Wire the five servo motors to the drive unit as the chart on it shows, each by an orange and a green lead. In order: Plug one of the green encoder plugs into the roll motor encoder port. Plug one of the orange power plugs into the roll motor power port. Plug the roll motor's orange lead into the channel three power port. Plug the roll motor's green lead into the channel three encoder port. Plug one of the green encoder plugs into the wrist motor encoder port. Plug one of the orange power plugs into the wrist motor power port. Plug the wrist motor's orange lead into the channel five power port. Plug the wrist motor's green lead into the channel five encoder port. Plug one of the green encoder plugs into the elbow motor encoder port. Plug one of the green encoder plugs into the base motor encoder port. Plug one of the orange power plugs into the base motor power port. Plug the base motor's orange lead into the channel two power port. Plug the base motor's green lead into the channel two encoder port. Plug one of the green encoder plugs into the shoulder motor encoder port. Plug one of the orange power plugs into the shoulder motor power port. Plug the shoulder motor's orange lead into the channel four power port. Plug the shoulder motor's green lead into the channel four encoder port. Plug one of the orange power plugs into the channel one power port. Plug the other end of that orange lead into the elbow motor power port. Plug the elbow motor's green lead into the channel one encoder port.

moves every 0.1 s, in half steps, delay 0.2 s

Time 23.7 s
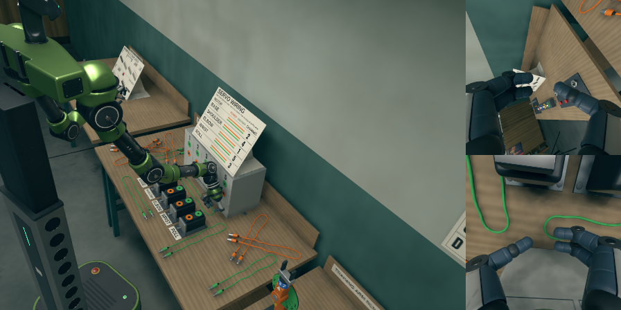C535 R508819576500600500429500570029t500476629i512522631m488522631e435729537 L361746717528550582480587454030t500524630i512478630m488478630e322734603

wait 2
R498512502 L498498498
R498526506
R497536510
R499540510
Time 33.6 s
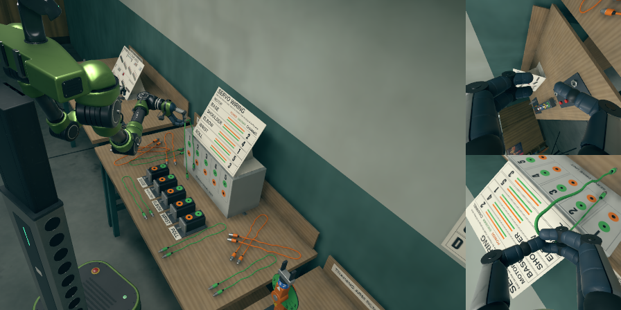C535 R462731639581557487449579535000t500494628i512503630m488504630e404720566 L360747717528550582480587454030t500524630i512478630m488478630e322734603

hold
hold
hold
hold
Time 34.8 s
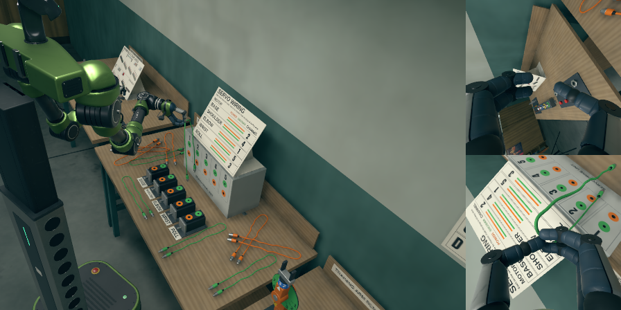C535 R462731639581557487449579535000t500494628i512503630m488504630e404720566 L360747717528550582480587454030t500524630i512478630m488478630e322734603

hold
hold
hold
hold
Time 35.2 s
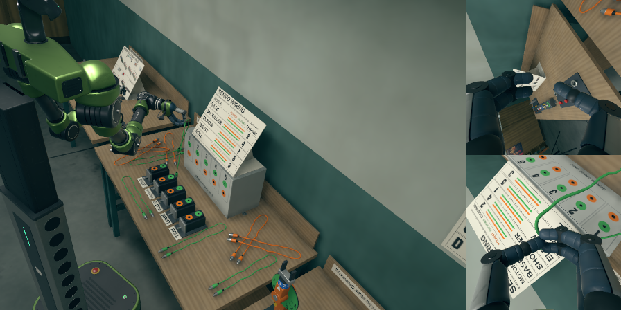C535 R462731639581557488449579535000t500494628i512503630m488504630e404720566 L360747717528550582480587454030t500524630i512478630m488478630e322734603

hold
hold
hold
hold
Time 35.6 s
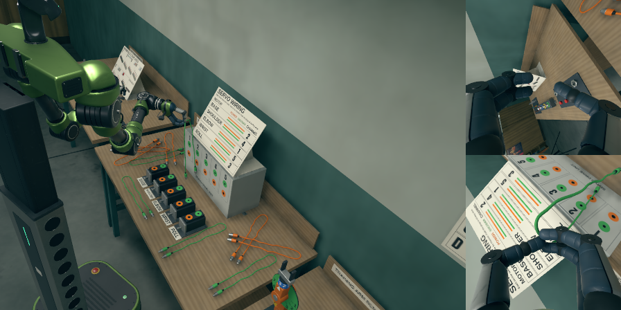C535 R462731639581557487449579535000t500494628i512503630m488504630e404720566 L360747717528550582480587454030t500524630i512478630m488478630e322734603

hold
hold
hold
hold
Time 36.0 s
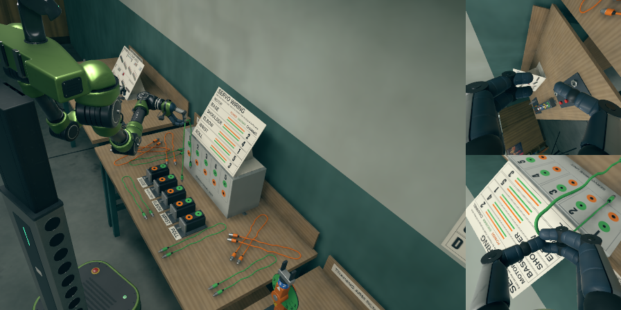C535 R462731639581557487449579535000t500494628i512503630m488504630e404720566 L360747717528550582480587454030t500524630i512478630m488478630e322734603

hold
hold
hold
hold
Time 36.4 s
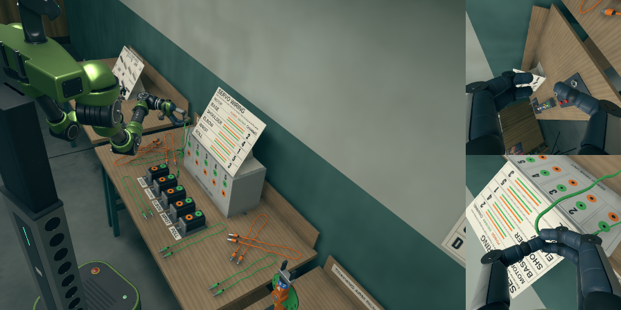C535 R462731639581557488449579535000t500494628i512503630m488504630e404720566 L360747717528550582480587454030t500524630i512478630m488478630e322734603

hold
hold
hold
hold
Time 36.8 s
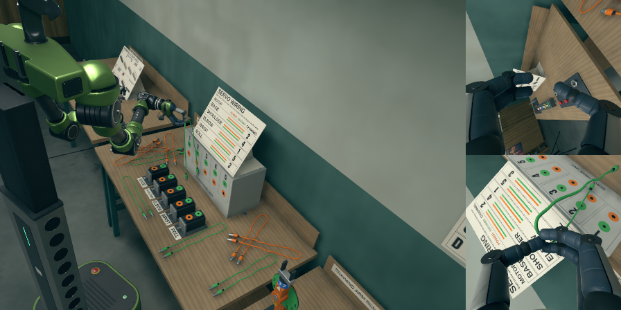C535 R462731639581557487449579535000t500494628i512503630m488504630e404720566 L360747717528550582480587454030t500524630i512478630m488478630e322734603

hold
hold
hold
hold
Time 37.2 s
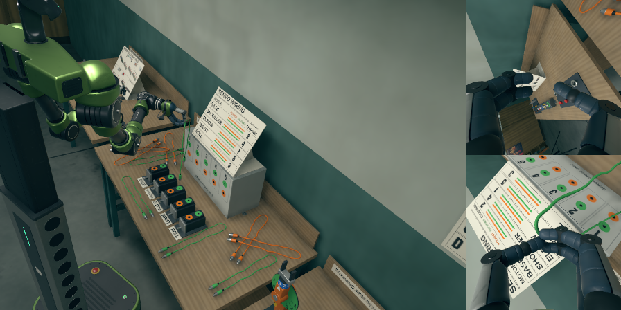C535 R462731639581557487449579535000t500494628i512503630m488504630e404720566 L360747717528550582480587454030t500524630i512478630m488478630e322734603

hold
hold
hold
hold
